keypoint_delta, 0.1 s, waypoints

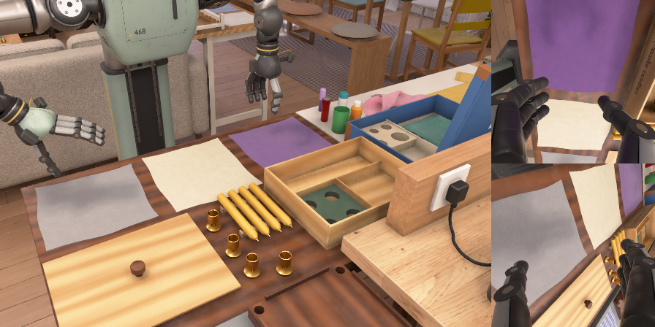R -398 552 880, 59 78 22, 78 -61 10, 126, tips 0 -75 145, 23 74 147, 0 74 147, -23 74 147. L 60 549 1158, 0 100 0, 50 0 -86, 70, tips 0 45 145, 23 -42 147, 0 -42 147, -23 -42 147. Base. Camera 1505, 0 55 84, 100 0 0

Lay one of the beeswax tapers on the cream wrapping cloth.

R553527491533489529508460515t500500500 L500500500502500496499500505t500500500i500500500m500500500r500500500 B500500500
